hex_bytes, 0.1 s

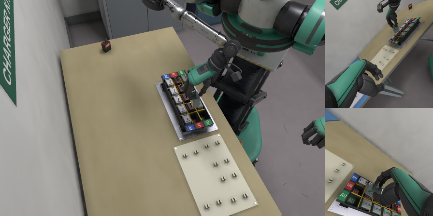R 128 798 653, -3 100 -1, -97 -3 -24, 22, tips 15 28 124, 24 65 125, 7 65 126, -10 42 56, -22 42 51. L 475 747 430, -5 100 0, 100 5 3, 13, tips 15 -33 124, 24 -61 126, 6 -61 125, -10 -41 66, -22 -39 60. Base. Camera 1751, 0 80 59, 100 0 0

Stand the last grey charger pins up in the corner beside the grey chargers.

86679084E7F58087A1EE0800800800800800800800800800800800800800800800800800800800800800DB8800800800800800800800800800800800800800800800800800800
